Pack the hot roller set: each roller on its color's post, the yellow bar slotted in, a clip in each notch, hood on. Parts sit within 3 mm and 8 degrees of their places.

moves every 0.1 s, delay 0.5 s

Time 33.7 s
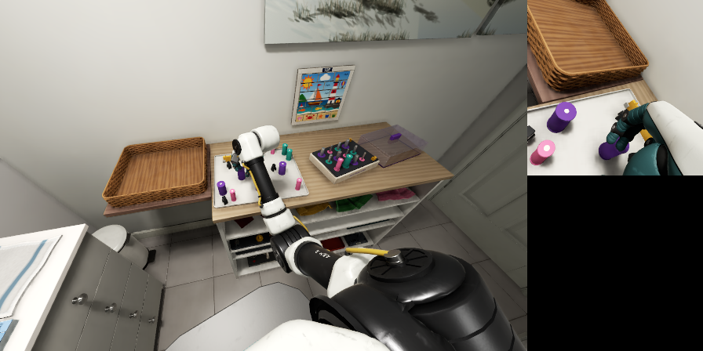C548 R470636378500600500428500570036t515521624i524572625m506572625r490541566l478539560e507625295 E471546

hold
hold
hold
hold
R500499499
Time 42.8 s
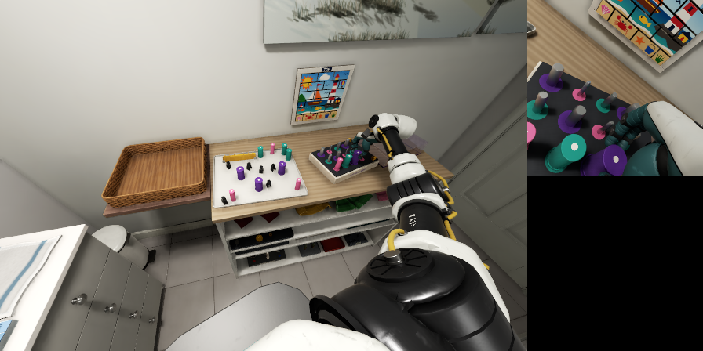C548 R602640411500600500481500598027t515525624i524566625m507567625r490543556l478542551e583590311 E471546

Rt500499500i500501500m500501500
R499496498t500497500i500503500m500503500
R499490497t500495500i500505500m500505500
R497481497t500493500i500509500m500509500r500498503l500499504
R484472494501499500500t500496500i500507500m500506500r500498506l500499503
R468468491501498500500r500499504l501498506
R452476487500495500500r500500502l500500503
R443488486500492500500r500500502l500500503
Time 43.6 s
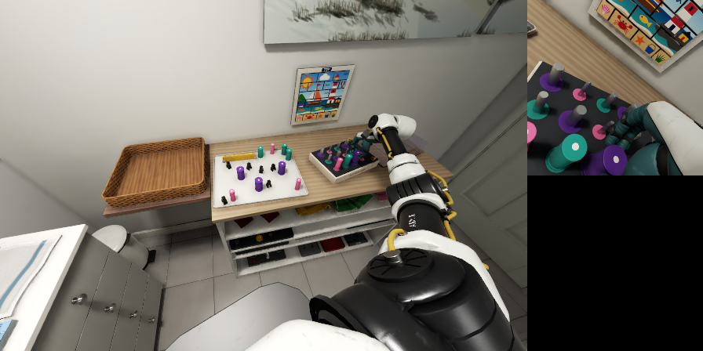C548 R602640411500600500481500598032t515522624i524568625m507569625r490543556l478542551e583590311 E471546

R438498485500490500500l500500502
R438501485500489501500t500501500r500500502
R438503485499489501500r500500502
R440503485499489501500r500500502l501500501
R439502484500489500500r500500502
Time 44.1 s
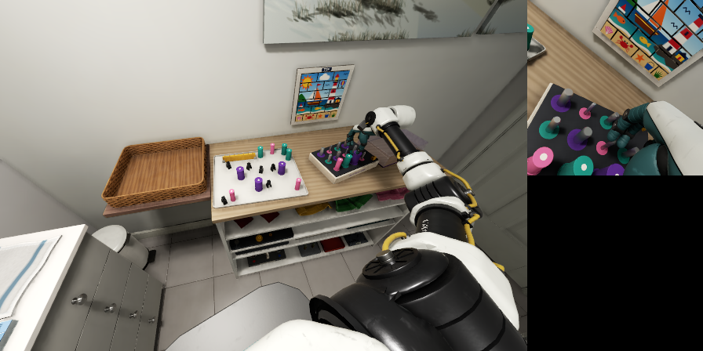C548 R589629408500600500476500597044t515517624i524576625m507576625r490541561l478540556e592587304 E471546

R440502483500489500500
R439503482500489500500r500499501l500499501
R440503482500489501500r500499501
R440503481500489501500
R441503480500489500500
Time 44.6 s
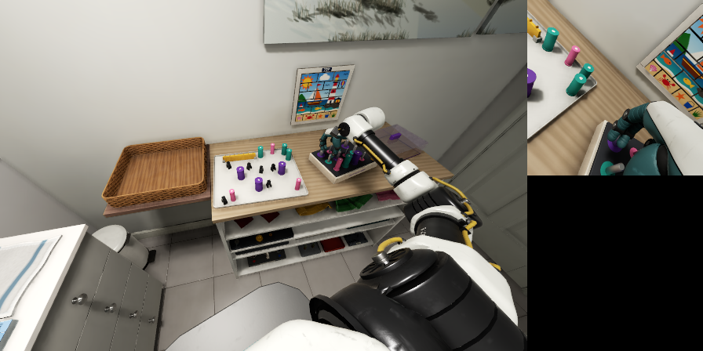C548 R559630401500600500459500591043t515518624i524576625m507576625r490541564l478540558e588596303 E471546

R441502478500489500500
R442503477500489500500
R442503476500489500500
R443503475500490500500
R443502474500489500500
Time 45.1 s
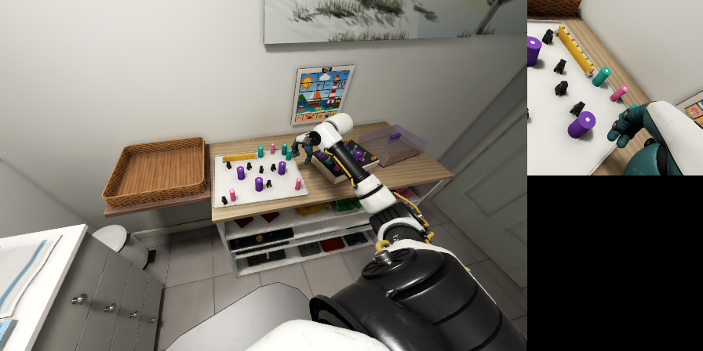C548 R530632393500600500443500582043t515518624i524576625m507576625r490540566l478539560e570613304 E471546

R443502473500489500500
R444502472500489500500
R444503472499490500500
R445504472500491500500
R448506474500494500500
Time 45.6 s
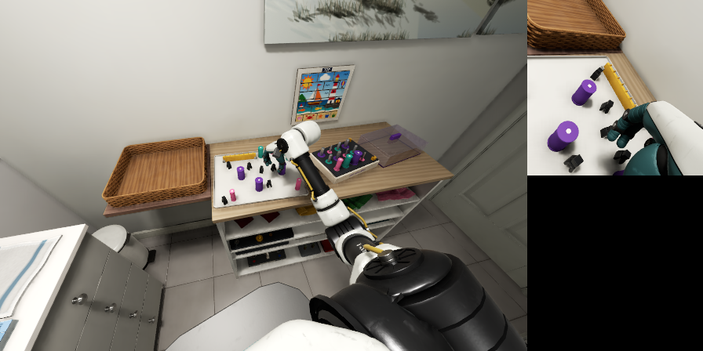C548 R502634381500600500429500570043t515518624i524576625m507576625r490540566l478539560e543626301 E471546

R461507480500496500500
R474507487
R489504494
hold
R500499499
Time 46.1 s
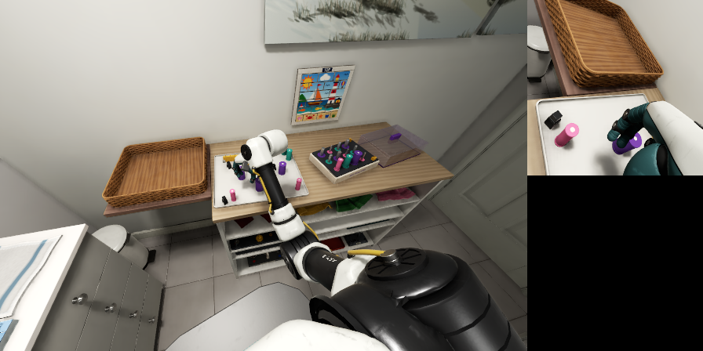C548 R475637369500600500418500557043t515518624i524576625m507576625r490540566l478539560e514629291 E471546

hold
hold
hold
hold
R500499499
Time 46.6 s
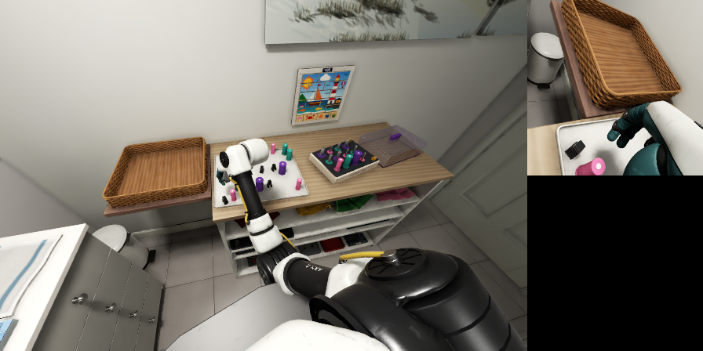C548 R466640364500600500417500555043t515518624i524576625m507576625r490540566l478539560e507629287 E471546

hold
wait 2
R500503499t500504500i500496500m500495500
R500509499
R501519499i500496500
R501524499t500504500i500499501m500499500
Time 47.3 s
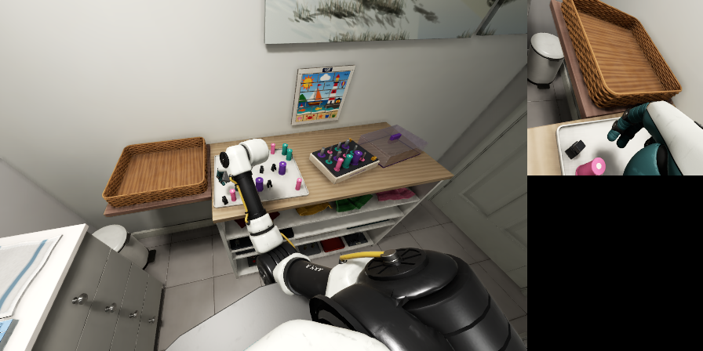C548 R466640364500600500417500555043t515518624i524576625m507576625r490540566l478539560e507629287 E471546

R500521499t500501500i500499500
R499514499t500504499i500499500m500498500
R499506499t500499500m500500501
Rt500499500
Rm500501500
hold
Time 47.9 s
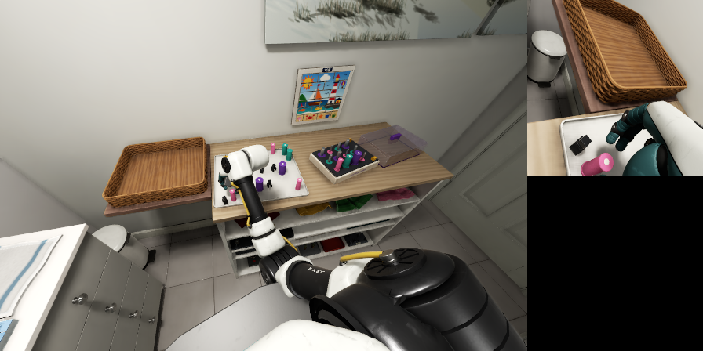C548 R466649365500600499417500555034t515523624i524572625m507571625r490540566l478539560e509631285 E471546

hold
Rt500505500i500496500m500495500
hold
Ri500496500m500495500
Rt500504500i500496500m500495500
Rt500503500i500496500m500495500
Rt500504500i500496500m500495500
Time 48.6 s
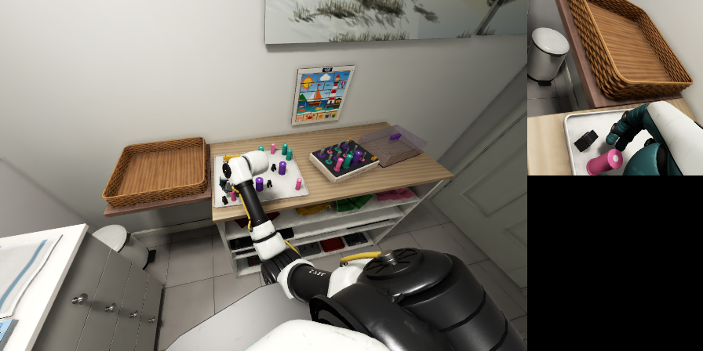C548 R466651365500600500417500555032t515523624i524570625m507571625r490540566l478539560e510632284 E471546

Rt500504500i500496500m500495500
Rt500499500i500496500m500499500
Ri500496500
R500499499i500495500
Ri500495500
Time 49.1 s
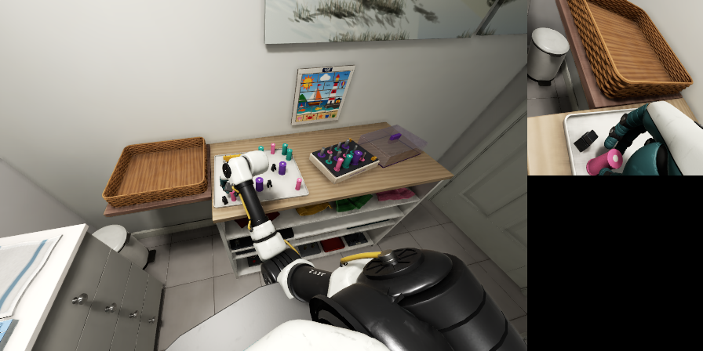C548 R466651365500600500417500555019t515529624i524564625m507563626r490540566l478539560e510632284 E471546

Rt500505499i500499499m500497499
Rt501510498i499499499m499495498r500500498l501501498
Rt501509498m500496498r500500497
R499494499t501509498i499498499l501501497
R499487499t501509498i499496499m500495498r500500497
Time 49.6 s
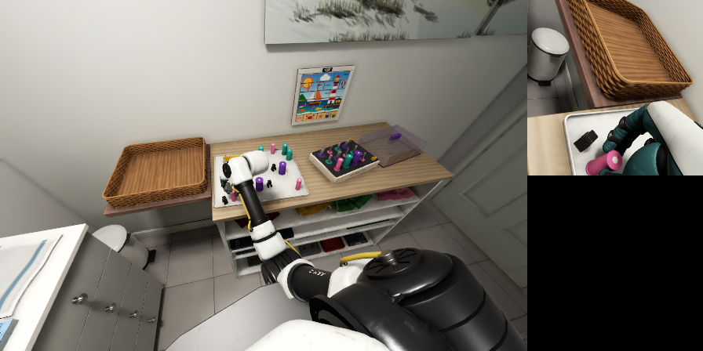C548 R466651365500600500417500555018t515527624i524559626m507562626r490540566l478539560e510632284 E471546

R504475500r500500497l500500498
R512464501t500509498l500500498
R525461505500501500500r500500497l500500498
R538465508l500501498
R548476510500501500500t500511497i499495498m500494498r500501497l500501498
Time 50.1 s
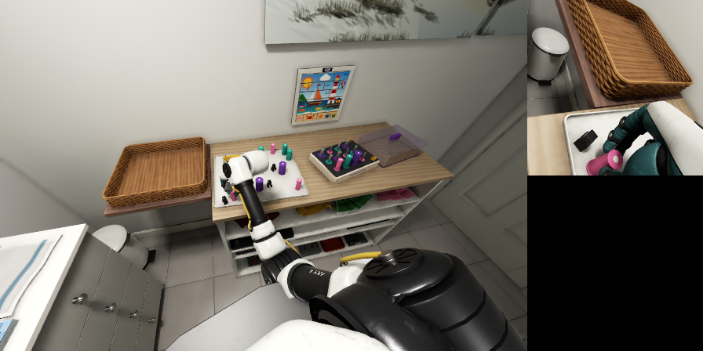C548 R466649365500600500417500555015t515530624i523559625m507561625r490540563l479540557e509631285 E471546

R553485512500501500500t500509497i500496498m500495498l500501498
R555492512r500501498l500501498
R554496512500501500500r500501498l500501498
R552502511500501500500t500509498
R549510510
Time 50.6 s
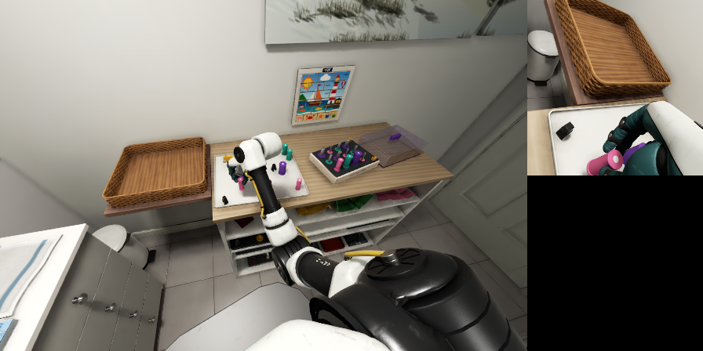C548 R480634368500600500417500556015t515530624i523559625m506561625r490540559l478541554e523630295 E471546

R538515508500501500500i499497499r499502499
R522517504
R508513501
hold
R499500500
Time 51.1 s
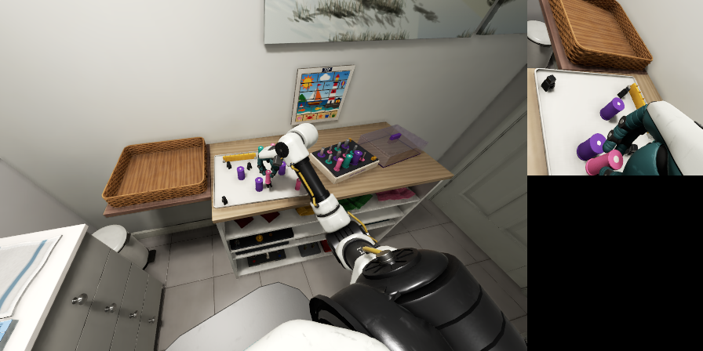C548 R506634374500600500418500557015t515530624i524559625m507561625r490542556l478542551e559622300 E471546

hold
hold
B500499500
B503491500
B509477500
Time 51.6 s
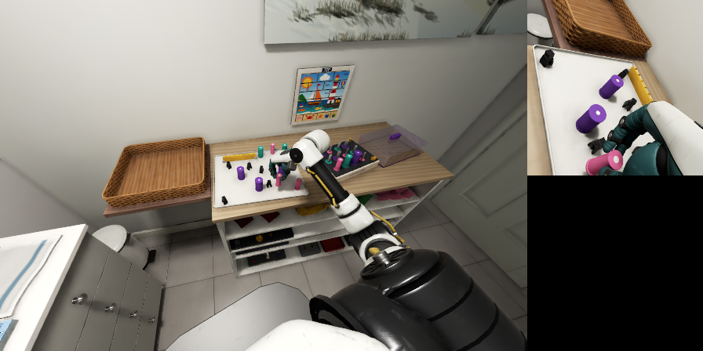C548 R512640376500600500419500558015t515530624i524559625m507561625r490543555l478542551e567620298 E471546

R501500501 B515463500
B519454500
B518453500
B515460500
B510475500
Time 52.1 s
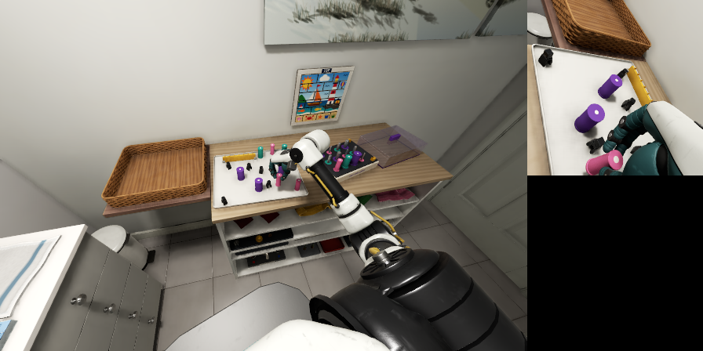C547 R513639377500600501419500558015t515530624i524559625m507561625r490543555l478542551e568620299 E471546

hold
hold
hold
hold
hold
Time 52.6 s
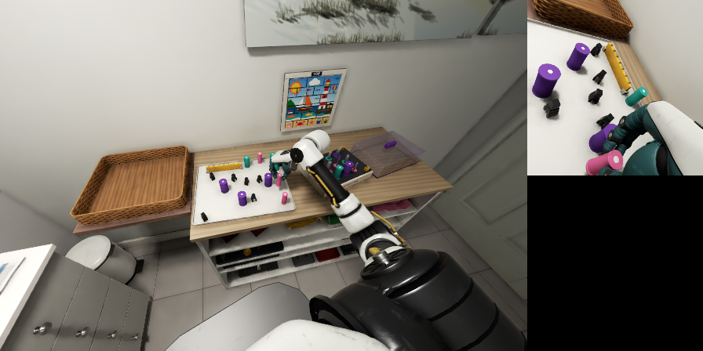C548 R511640375499600499419500558015t515530624i524559625m507561625r490543555l478542551e564620295 E471546

hold
hold
hold
hold
hold
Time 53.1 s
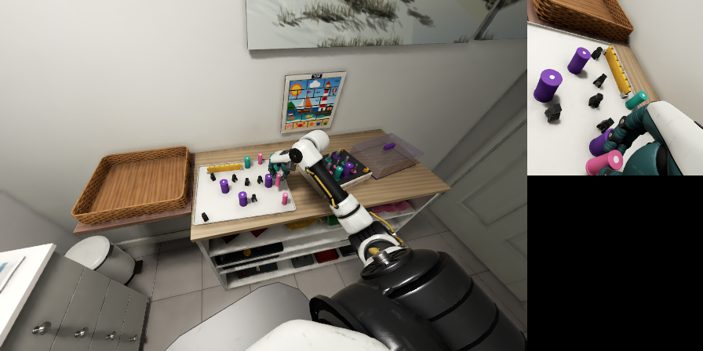C547 R512639376500600500419500558015t515530624i524559625m507561625r490543555l478542551e568620299 E471546

hold
R503492502
R508486505
R520480514
R533479522500501500500
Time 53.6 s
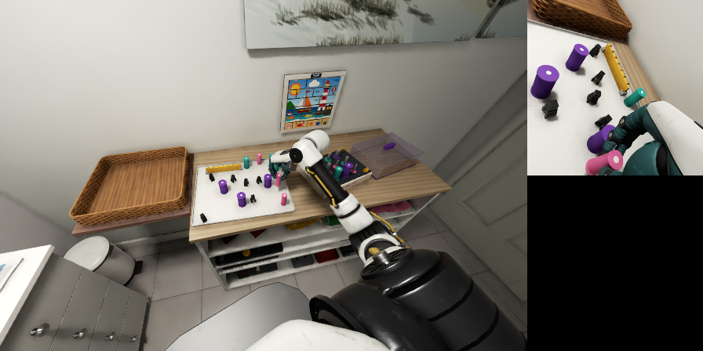C548 R512639376500600500419500558015t515530624i524559625m507561625r490543555l478542551e567620298 E471546

R543480530
R546484532500501500500
R548487531500501500500
R548488528t500511497m499494497
R550489524501501500500t500512496i499496499m499493497
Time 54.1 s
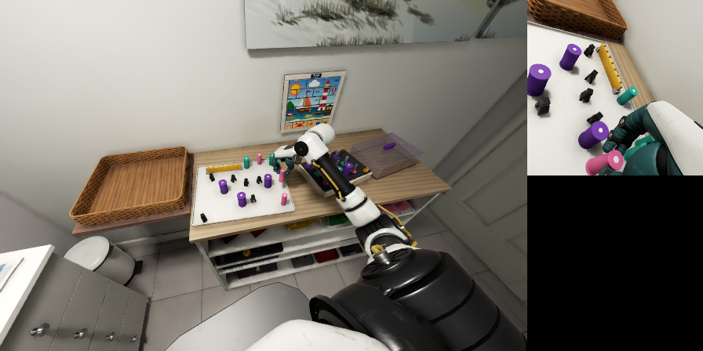C548 R519634381500600500419500558015t515530624i524559625m507561625r490543555l478542551e574613302 E471546

R552489520501502500500t500514496i499495499m499492497
R555488514
R556488509t500508498i500497499m500494498
R557488503500501499500
R557489498
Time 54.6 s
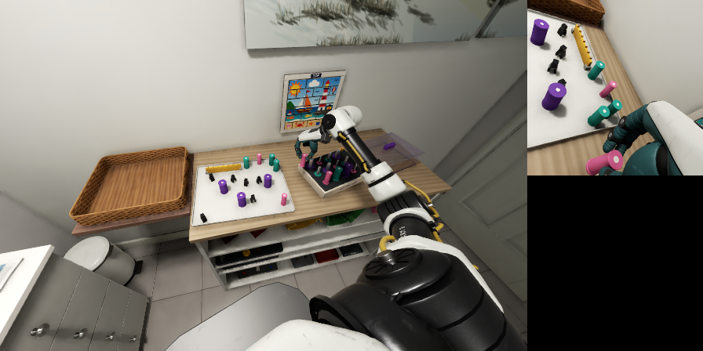C548 R543628396499600500420500560014t515530624i524559625m506561625r490543555l478542551e581598308 E471546

R557490494500501499500i499497499
R557492491
R554499490500501500500
R549506491
R533512493
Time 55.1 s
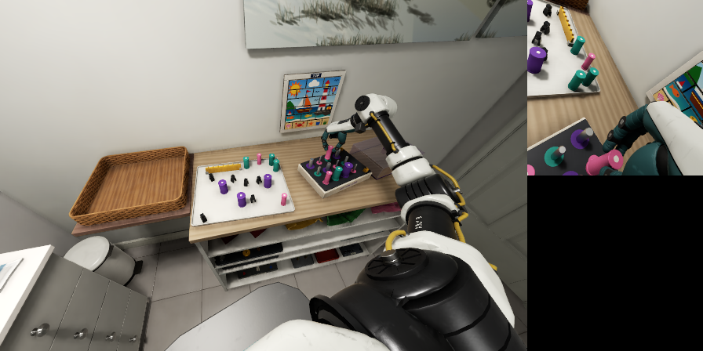C548 R574623400500600500421500561014t515531624i524559625m506561625r490543555l478542551e588586309 E471546

R515514495t500509497
R503510497t500511497i499496499m500493497
Rt499509498i500497499m500494497
hold
hold
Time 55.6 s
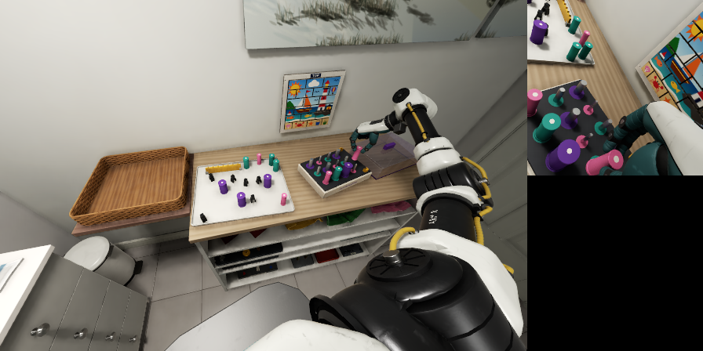C548 R596624398499600500422499562014t515531624i524559625m506561625r490543555l478542551e590580310 E471546

hold
hold
hold
R498497496
hold
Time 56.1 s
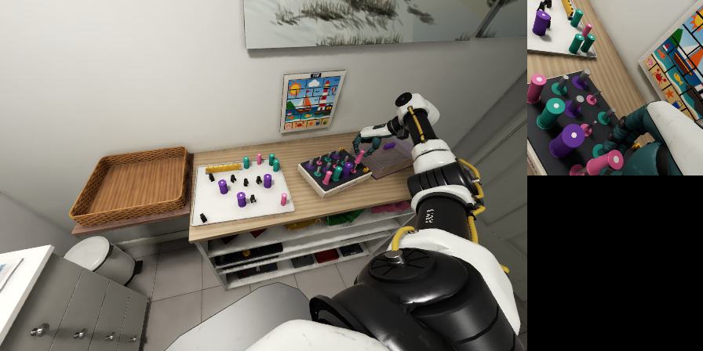C548 R597627397500600500422500562014t514530624i524559625m506561625r490543555l478542551e589581310 E471546

hold
hold
R498499496500501499500
R497499495500500498500
R497500495
R498501497t501509498
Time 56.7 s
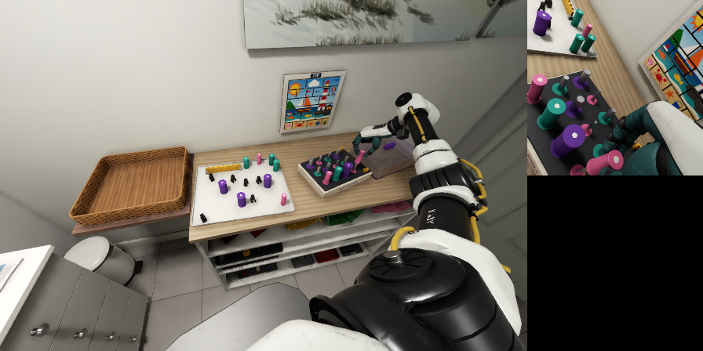C548 R597627397500600500422500562014t514530624i524559625m506561625r490543555l478542551e590580310 E471546

R499505497
R498508498
R498512497
R498516498
R499519497
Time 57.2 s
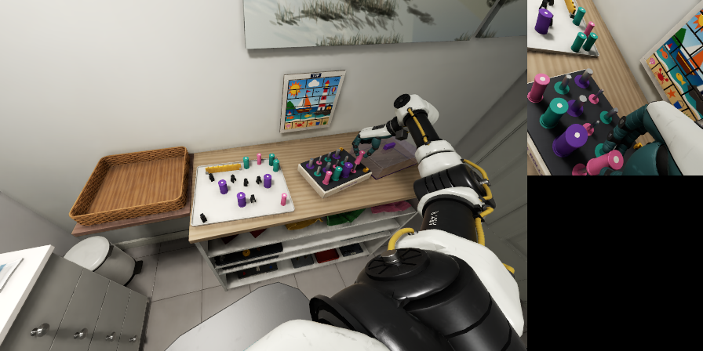C548 R597628397502600500422502562014t514530624i524559625m506561625r490543555l478542551e591580308 E471546

R498518498
R499514497
R498510497
R499504497
hold
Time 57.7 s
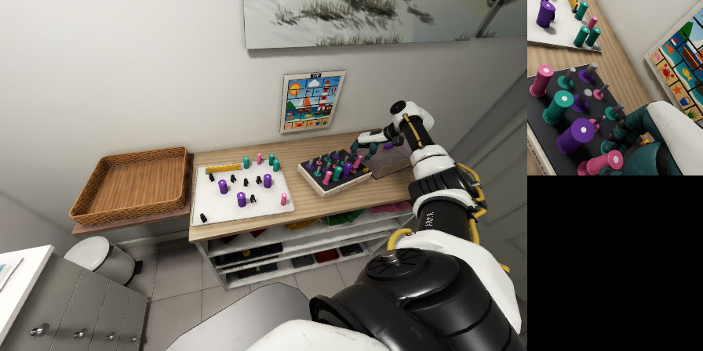C548 R597635397501600500422501562014t515530624i524559625m506561625r490543555l478542551e589583309 E471546

Rt500511497i499497499
Rt501513496i499496499m500493497
Rt501514496
Rt500507498i499498499m500496498
R498498498t500499500i500500499m499500500
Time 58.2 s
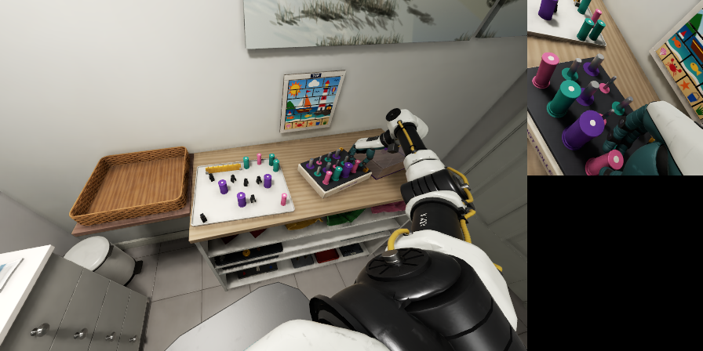C548 R597640397501600500422501562014t515530624i524559625m506561625r490543555l478542551e588585310 E471546

Rt500497500i500502500m500502500
Rt500495500i500504500m500504500
R498494497t500493500i500509501m500508500r500499502l500499501
R498487497t500495500i500509500r501496503l500500503
R494474498t500498500r500499505l500499503
R485463499i500502500r500499504l501498506
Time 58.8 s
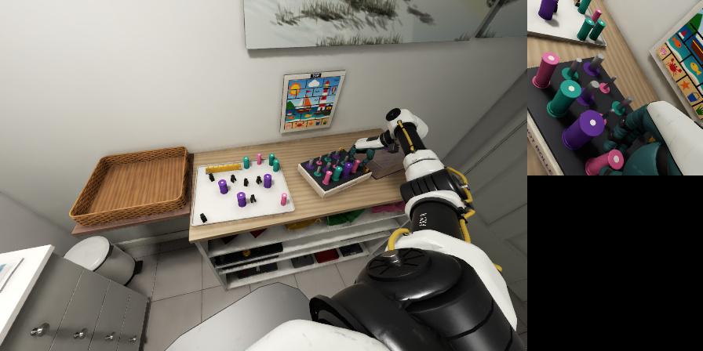C548 R597640397502600500422501562017t515529624i524560624m506562625r490543555l478542551e588585310 E471546

R470462501r500500507
R455473503l500500503
R444487505l500500502
R440497507500499500500
R441502506r500500501
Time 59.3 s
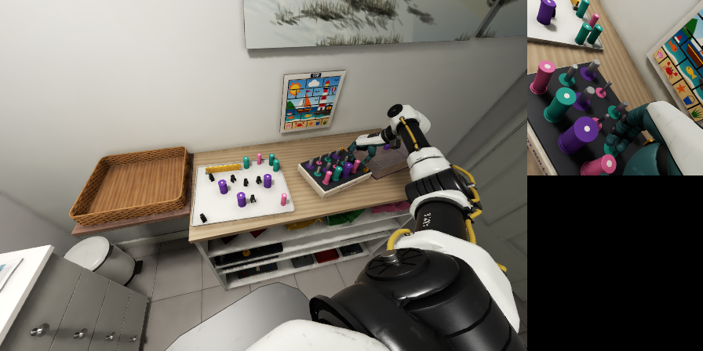C548 R594632397502600500422501562031t515523624i524569625m506570625r490541560l478540555e591582308 E471546

R441504505501498501500l501500501
R441504502
R441504499
R439504496500499500500
R440505493
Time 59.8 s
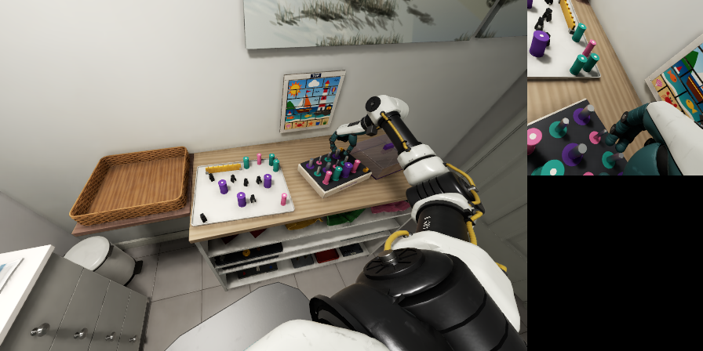C548 R569626400502600500421502561031t515524624i524569625m506570625r490540566l478539559e588588308 E471546

R441505490500498501500
R443505486
R444504481
R444505477500499500500
R446505472500498500500
